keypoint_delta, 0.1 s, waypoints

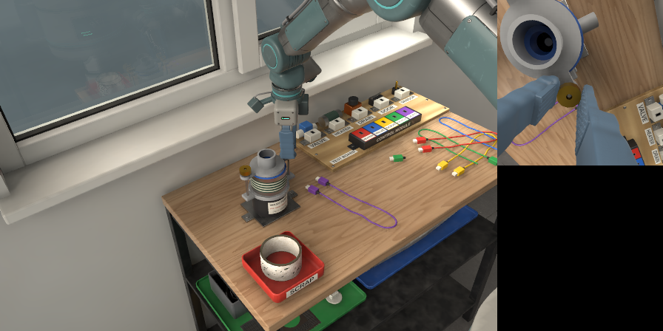R 46 633 886, 1 100 9, 14 -9 99, 25. Camera 783, -5 61 79, 100 8 0

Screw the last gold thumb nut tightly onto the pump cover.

R499501501499500493502499507
